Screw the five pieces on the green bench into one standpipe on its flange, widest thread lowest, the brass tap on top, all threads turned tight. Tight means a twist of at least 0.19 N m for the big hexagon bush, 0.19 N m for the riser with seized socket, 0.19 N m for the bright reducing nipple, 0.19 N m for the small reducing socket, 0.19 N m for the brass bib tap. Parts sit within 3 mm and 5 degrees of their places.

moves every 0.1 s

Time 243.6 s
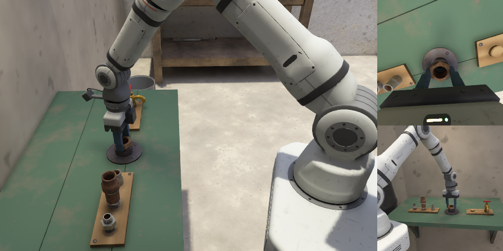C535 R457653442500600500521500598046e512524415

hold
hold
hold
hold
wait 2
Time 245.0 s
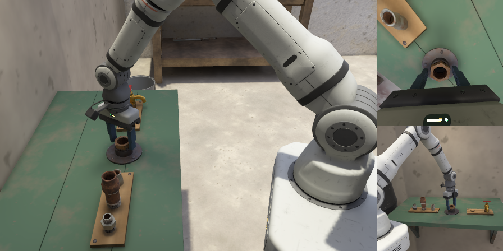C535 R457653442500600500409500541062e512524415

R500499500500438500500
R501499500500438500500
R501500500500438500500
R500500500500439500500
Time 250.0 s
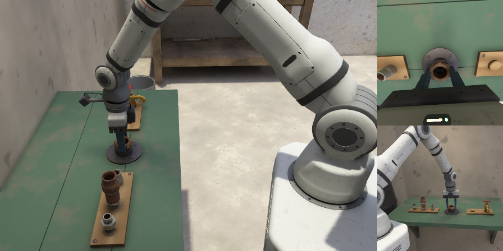C535 R457654442501600500500500600046e512524416

R500499500500534501516
R500499500500518501500
hold
hold
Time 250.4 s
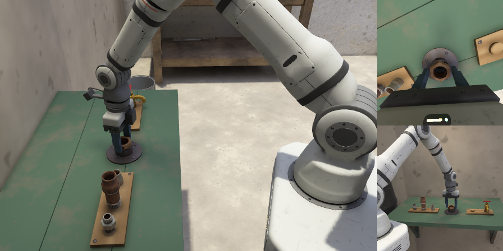C535 R457653442500600500523500597061e512524416

hold
hold
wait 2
R500500500501483500500
R500500500501464500500
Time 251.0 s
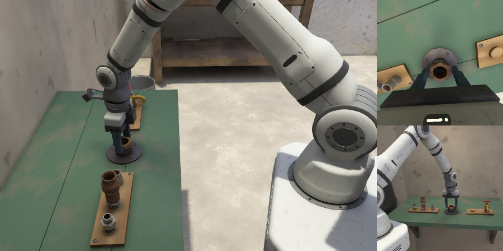C535 R457654442500600500508500600062e512524415

R500500499500449499500
R500500500500442499500
R500500500500438500500
R501500500500437500500
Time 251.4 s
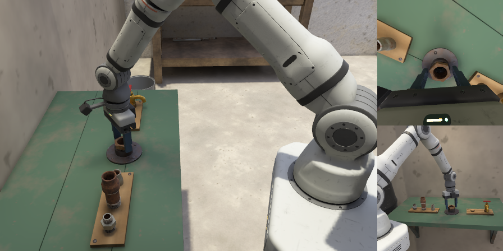C535 R457654442500600500433500574062e512524415

R501500500500437500500
R500500500500437500500
R500500500500437500500
R500499500500437499500
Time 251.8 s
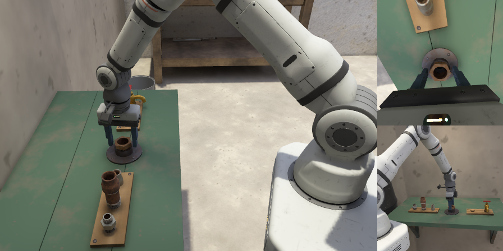C535 R457654442500600500400500496062e512524416

R500499500500437499500
R500500500500437500500
R501500500500438500500
R501500500500440500500
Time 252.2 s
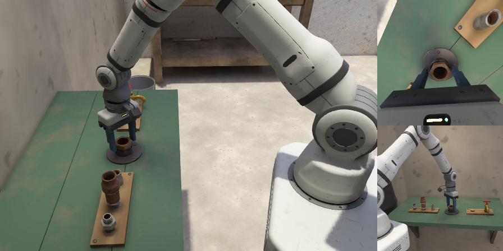C535 R457654442500600500439500421062e512524416

R500500499501451500500
R500500500500465500471
R500499500500481500500
hold
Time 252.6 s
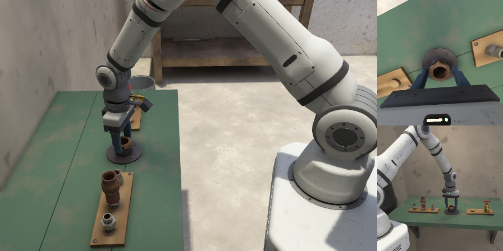C535 R457654442500600500478500402057e512524416

hold
hold
R500500499500500500500
hold
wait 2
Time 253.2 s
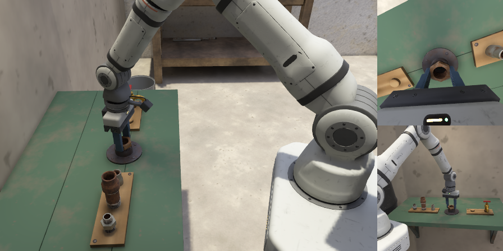C535 R457654442500600500478500402046e512524415

R500500499500516500500
R500500499500533500500
R500500500500546500500
R500500500500552500500
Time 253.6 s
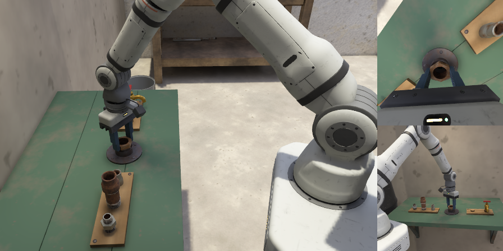C535 R457654442500600500437500423046e512524415

R500500500500556500500
R500500500500556500500
R500500500500556501500
R500500500500556501500
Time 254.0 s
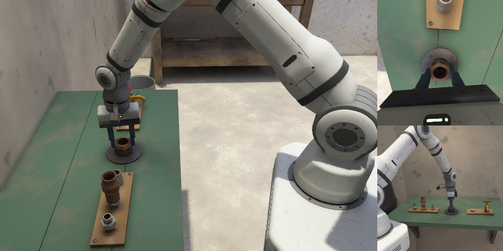C535 R457654442500600500400500490046e512524415

R500500500500556501500
R500500500500556501500
R500500500500553501500
R501500500500548501500
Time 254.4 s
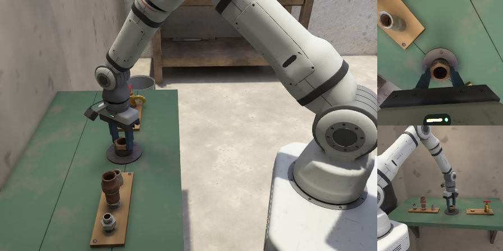C535 R457654442501600500421500561046e512524415

R501500500500540501500
R501500500500533501500
R501500500500525501500
R501500500500518500500
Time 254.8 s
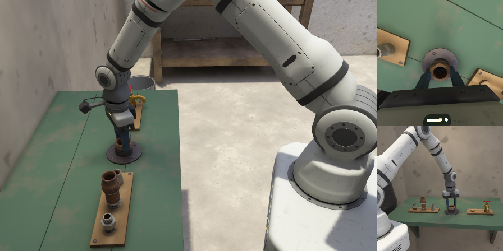C535 R457654442500600500453500588046e512524416

R501500500501510500500
hold
hold
hold
R501500500500501500514
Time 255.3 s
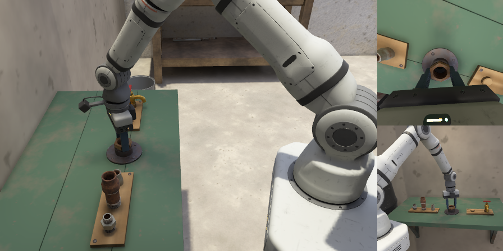C535 R457654442500600500457500590046e512524416

hold
hold
hold
R500496500
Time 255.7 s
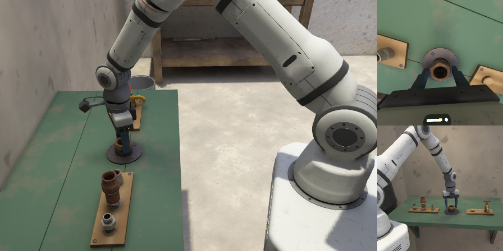C535 R457654442500600500458500591060e512524416

R500490500
R500482498500493500500
R500475496500482500500
R501472489500467500500
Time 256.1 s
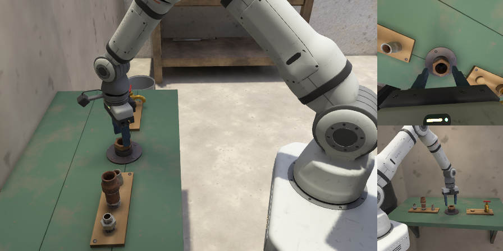C535 R457646441500600500444500583060e514521414

R501470478500453500500
R501471464500444500500
R501473453501441500500
R502477447500440499500
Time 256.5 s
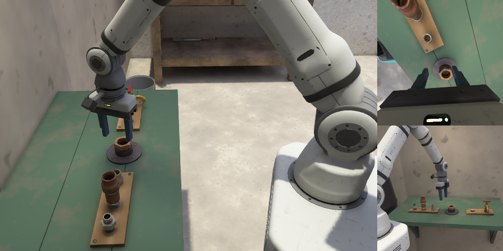C535 R458635426499600501402499520060e520512405

R502480444500440499500
R502484445500440499500
R502488447500440500500
R502491453499441500500
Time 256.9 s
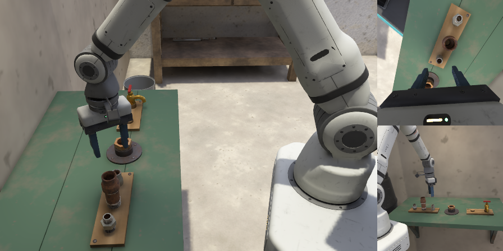C535 R459629404500600501420500440060e525506393

R501494459499443500500
R502498466500452499500
R501501472500465499500
R500503481500479500500
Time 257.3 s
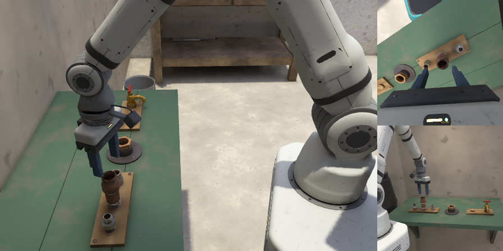C535 R459628390500600500469500405060e526504386

R500505490500490500500
R501505497
hold
R500501500
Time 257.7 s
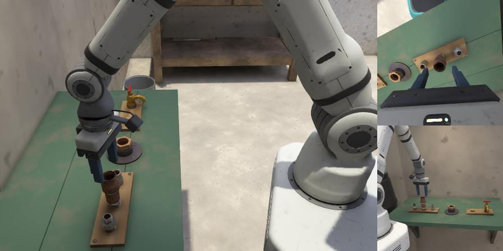C535 R459630389500600501474501403060e525505385

hold
hold
R501505501
R502512501499500500500
R502520501
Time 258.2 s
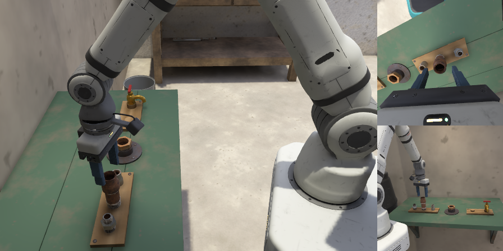C535 R460633389500600500474500403060e524506385

R501525500
R500524500
R500521500
R500515500
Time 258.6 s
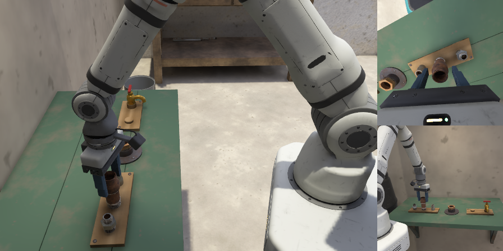C535 R460642389500600500474500403060e518510386

R500510500500500500469
hold
hold
hold
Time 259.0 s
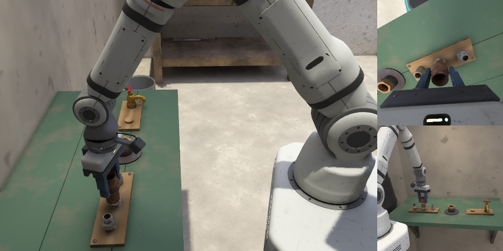C535 R460644389500600500474500403042e516511386

hold
hold
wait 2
R500494500
R500488500500498500500
